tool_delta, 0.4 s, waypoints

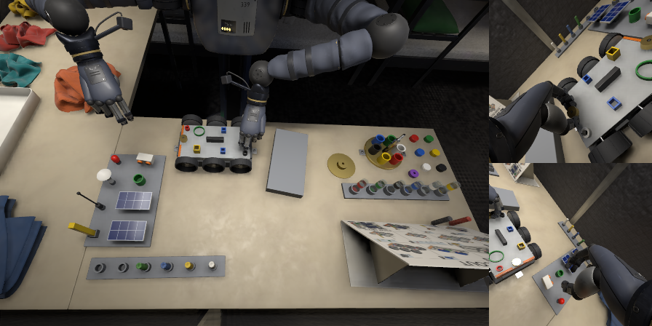R -286 501 400, 1 100 0, 43 0 -90, 25, tips 15 27 124, 24 67 125, 6 67 125, -10 40 66, -21 39 59. L 46 667 436, 0 100 0, 18 0 98, 19, tips 16 -30 124, 23 -64 125, 6 -64 125, -10 -41 57, -22 -41 52. Base. Camera 744, 6 89 46, 100 -6 0

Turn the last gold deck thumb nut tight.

R500500500500500500499t500500500i500500500m500500500r500500500l500500500 L500500501500501587485t499490498i499504499m500505499r500497499l500499499 B500500500
